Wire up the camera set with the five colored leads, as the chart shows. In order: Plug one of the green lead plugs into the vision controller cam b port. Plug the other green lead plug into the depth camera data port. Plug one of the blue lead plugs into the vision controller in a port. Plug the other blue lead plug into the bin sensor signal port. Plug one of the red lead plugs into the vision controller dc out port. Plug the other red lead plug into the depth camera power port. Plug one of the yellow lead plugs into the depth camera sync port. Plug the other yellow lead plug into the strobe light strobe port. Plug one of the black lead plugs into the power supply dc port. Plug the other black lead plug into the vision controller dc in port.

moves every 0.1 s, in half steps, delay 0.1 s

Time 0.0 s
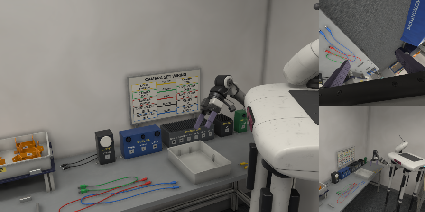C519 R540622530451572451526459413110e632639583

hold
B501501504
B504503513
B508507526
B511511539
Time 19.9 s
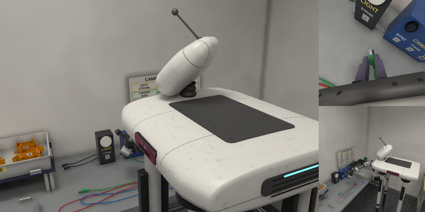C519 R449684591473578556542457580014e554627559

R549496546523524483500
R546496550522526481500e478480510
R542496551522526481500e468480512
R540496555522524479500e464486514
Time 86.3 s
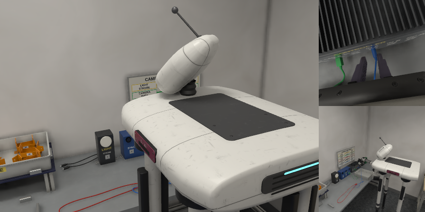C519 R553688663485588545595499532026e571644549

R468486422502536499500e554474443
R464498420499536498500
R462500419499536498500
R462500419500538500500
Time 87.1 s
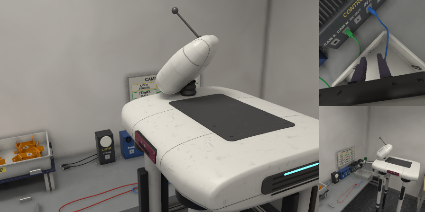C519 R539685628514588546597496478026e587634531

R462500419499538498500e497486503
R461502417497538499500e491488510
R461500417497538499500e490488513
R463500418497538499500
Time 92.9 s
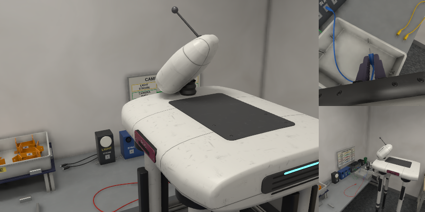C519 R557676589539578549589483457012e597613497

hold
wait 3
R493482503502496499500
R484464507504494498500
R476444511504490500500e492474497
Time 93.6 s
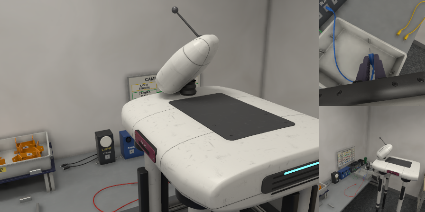C519 R557675589539577550589483458012e597613497

R472430515506488499500e494476496
R468420516508488499500e502504504
R466418517508486499500e501510508
R468422516507486501500e496494506
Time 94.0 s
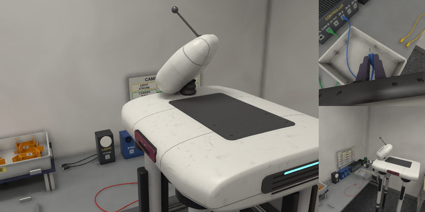C519 R551660592535575557592484465012e596610497

R471428513507488501500e493480503
R478444510506492499500
R484462507504494498500
R491482504
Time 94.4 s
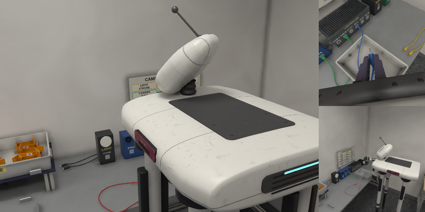C519 R544645595529572563595486472012e595608499

hold
hold
R500500500
hold
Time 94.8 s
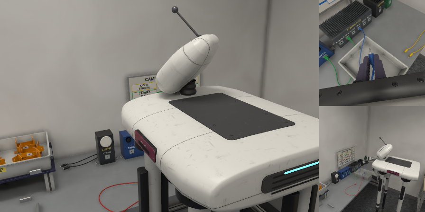C519 R543643595529572564595486473012e595607499

hold
R493480499504496500500
R484458498507494501500
R474438496509490500500
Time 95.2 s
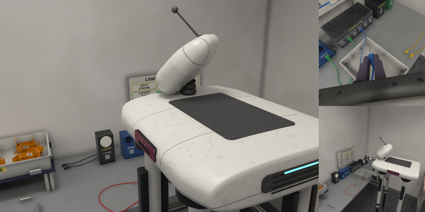C519 R542640595527570566596486475012e595607499

R465422496511488500500e496506506
R463412495512488501500e497516519
R463408495512488503500e495504518
R463410497513488501500e493484510
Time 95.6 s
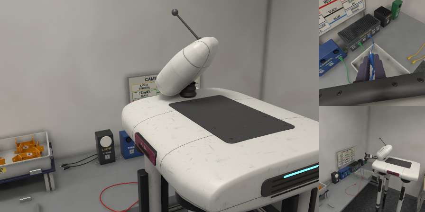C519 R536626594522566572598488481012e594608500

R465420496513488501500e492480506
R472438497509490500500e494484505
R481456497505492502500e495490502
R491478500
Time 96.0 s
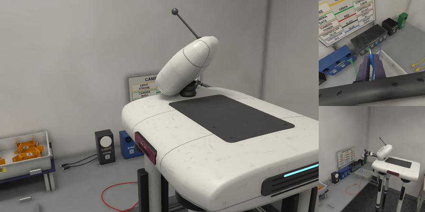C519 R528607593514560579599491489012e593604502

hold
R500500500
hold
hold
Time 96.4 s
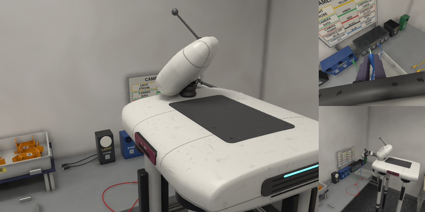C519 R527606593513559580599491490012e592604502

hold
hold
hold
hold
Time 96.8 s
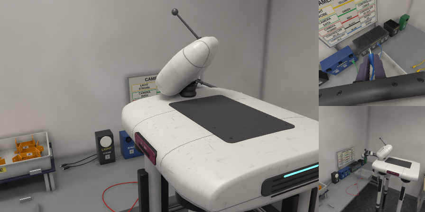C519 R527606593513559580599491490012e592604502

hold
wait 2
R495478498504498500500
R489454496509496500500
R485430491512492501500
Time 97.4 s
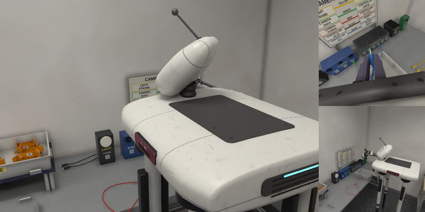C519 R527605593513559580599491490012e592603502

R480414489517490503500
R478402490519490504500e492498526
R478400490517490503500e489496534
R478400490517490503500
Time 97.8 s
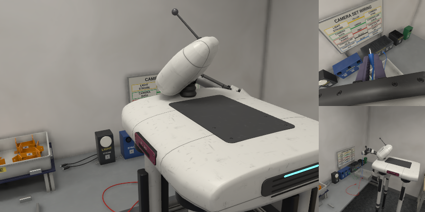C519 R523586590506549587600495497012e591602505

R477400488519490504500e482492539
R477402488518490505500e480494544
R481412491515492504500e475496553
R483430492512494503500e477496543
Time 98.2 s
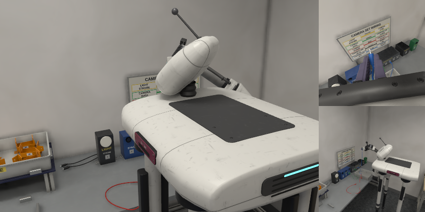C519 R518565588497538592600498504012e587600513

R489452494511496504500e482500534
R495474498e491502519
hold
hold
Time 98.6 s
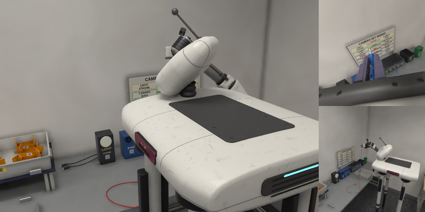C519 R516554587493531595600500507012e583600520

hold
hold
hold
hold
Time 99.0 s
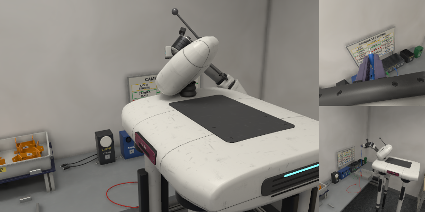C519 R516554587493531595600500507012e583600520

hold
hold
hold
hold
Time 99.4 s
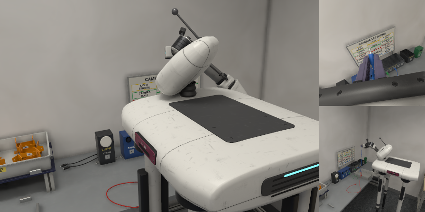C519 R516554587493531595600500507012e583600520

hold
hold
hold
hold
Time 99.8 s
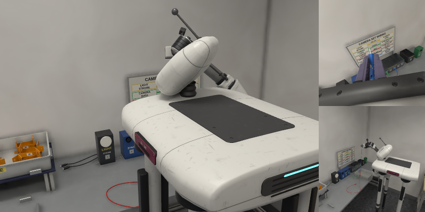C519 R516554587493531595600500507012e583600520

hold
hold
hold
hold
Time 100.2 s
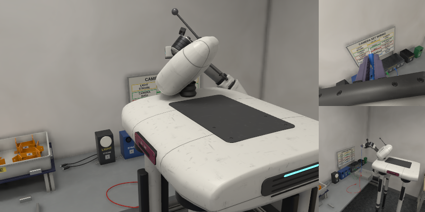C519 R515554587493531595600500507012e583600520

hold
hold
hold
hold
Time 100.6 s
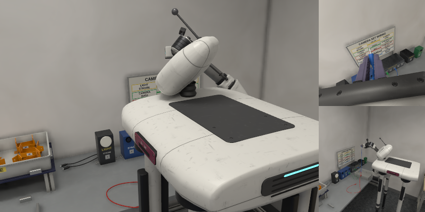C519 R515554587493531595600500507012e583600520

hold
hold
hold
hold
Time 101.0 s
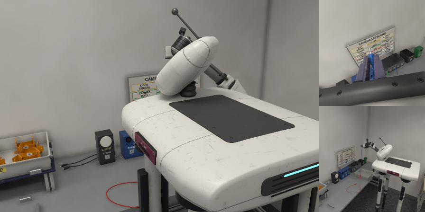C519 R515554587493531595600500507012e583600520

hold
hold
hold
hold
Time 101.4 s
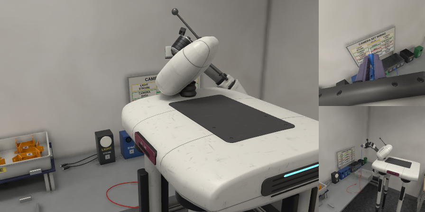C519 R515554587493531595600500507012e583600520

R510480502502502499500
R520458506506504499500e490496513
R532438508509508500500e481494526
R541426513512510501500e473490534
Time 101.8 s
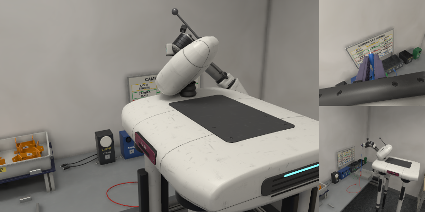C519 R518549587494529595600500506012e582599521

R550426515511514500500e475488527
R558436518511516500500e479492522
R564452520508516499500e486498517
R567466523506518499500e494498507
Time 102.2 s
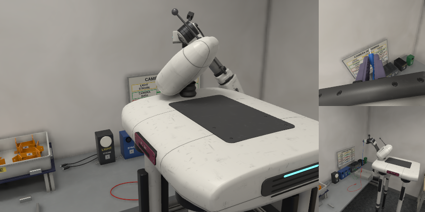C519 R528534590503522597600500497012e576597527

R570474524504518500500e499500503
R570478524502518499500e500498500
R570480524502518499500e498500501
R569480522504518498500e498500501
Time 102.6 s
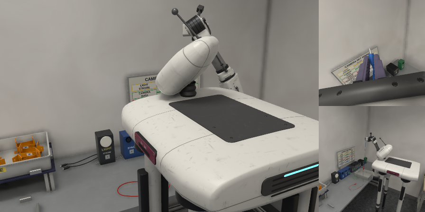C519 R543528596515519597599500485012e575596528

R556484519504516498500e498498501
R541488513502512499500e496500506
R522492505e494500507
R508498503
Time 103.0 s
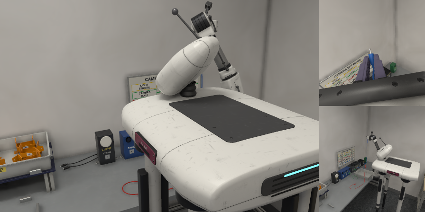C519 R555524600526518595597500474012e575596529

hold
hold
hold
hold
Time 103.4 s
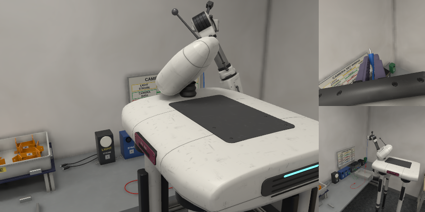C519 R556524600526518595596500473012e574596530

hold
hold
hold
hold
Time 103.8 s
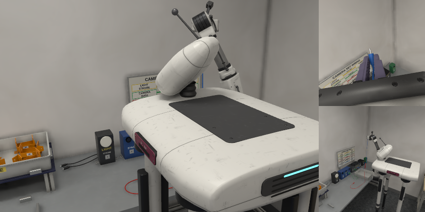C519 R556524600526518595596500473012e574596530

Re490506517
Re480512535
Re480512533
hold
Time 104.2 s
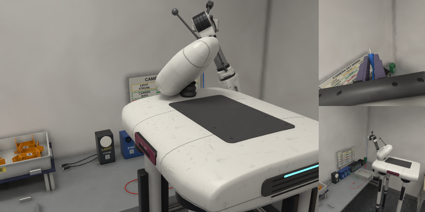C519 R556524600526518595596500474012e572598533

hold
hold
hold
hold
